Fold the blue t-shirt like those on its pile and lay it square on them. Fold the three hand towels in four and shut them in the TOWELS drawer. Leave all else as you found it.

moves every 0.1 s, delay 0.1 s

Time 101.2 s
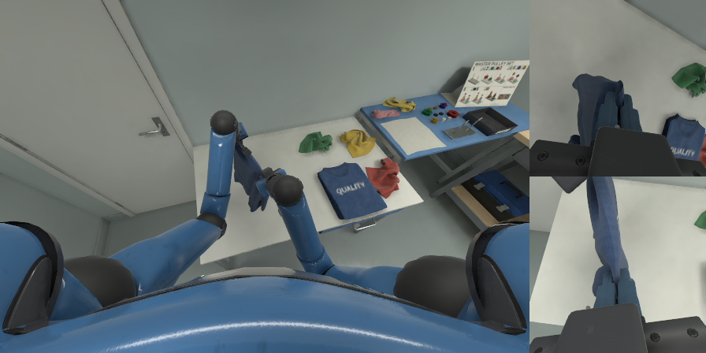C557 R498637334475574562585486552007e545651252 L470637378502586551587474541008e455638288 E500557

R511499511503493493500 L496499501503491496500
R511500512503493493500 L497499500503490496500
R511499513504493493500 L497499500503489496500
R511499514504493492500 L498500500503489495500
R511499515503493492500 L498499500503488494500
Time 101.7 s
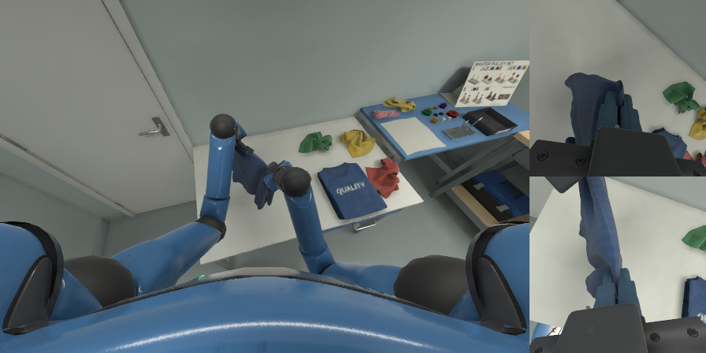C557 R504637340476574563574472561007e545651255 L468637378499583555577465554008e455639286 E500557

R511499515503492492500 L497499500504487494500
R511499516504492492500 L498499500504486494500
R511500516504492492500 L498500500503486495500
R511499517503492492500 L499500500504487495500
R511499516503493493500 L499500500504488494500
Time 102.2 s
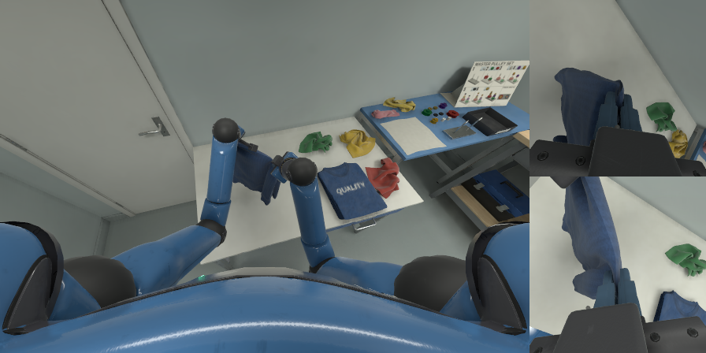C557 R510637349478574564559458569007e545650259 L467637378494580559557454568008e456641283 E500557

R510499515503493493500 L499500499503488494500
R510499515504492493500 L500499499503489495500
R509499515504491493500 L501499499503490496500
R509500514503491493500 L502499498503491496500
R509499513503492493500 L502500498503492495500
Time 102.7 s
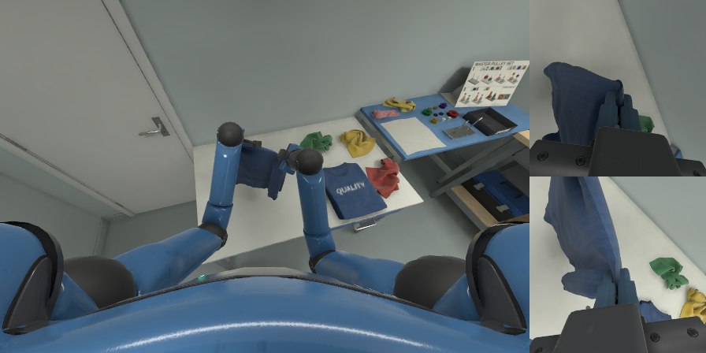C557 R515637358478573565542447574007e546649264 L466637378488577563537445575008e457642281 E500557

R508499512503492494500 L503500498503492495500
R507499511502493495500 L503499498503492496497
R506499511502493495500 L503499497502493497500
R507499510503493495500 L503499497502493497500
R506499509502494495500 L503499498502494497500
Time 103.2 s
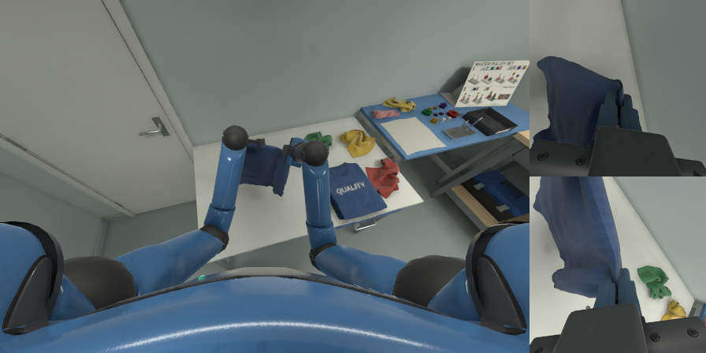C557 R519637365476572565525440576007e547647269 L468637377485575564522439576007e458642279 E500557

R505500508502495496500 L504499498502494497500
R505500508502495496500 L504500497502494497500
R504499507502495496500 L503500497502495497500
R504499506502495497500 L503499498502496497500
R504499506501496497500 L503499498501496498500
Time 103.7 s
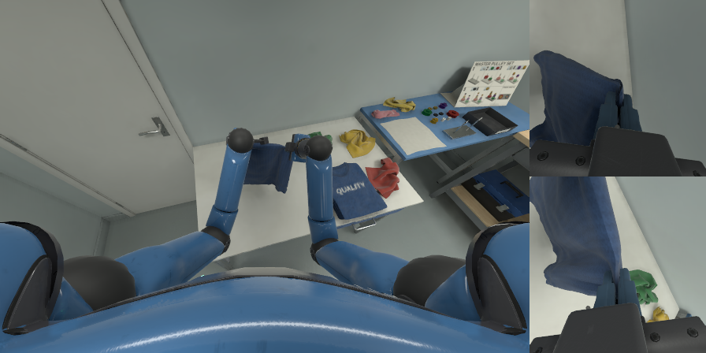C557 R522637370475572565512436576007e547647272 L470637376482574565510435576007e459643278 E500557

R503499505501497497500 L503499498501496498500
R502500505501497497500 L503499498501497498500
R503500504501496497500 L502500498501497498500
R503499504501497498500 L502500498501497499500
R502499503501497498500 L502500498501497499500
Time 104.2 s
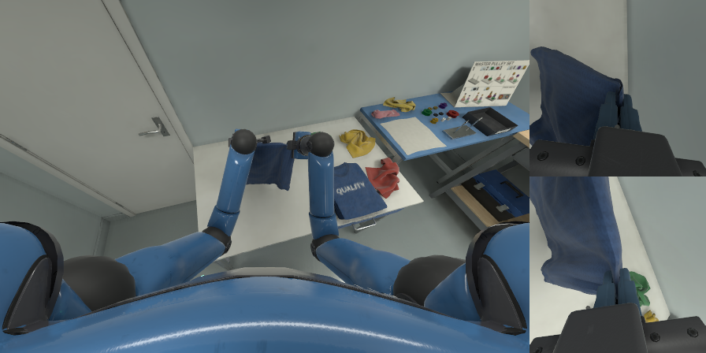C557 R524637373474572564503434575007e548646274 L471637375480573565503434575007e460643278 E500557

R502499503501497498500 L501499499501497499500
L501499499501498499500
hold
hold
hold
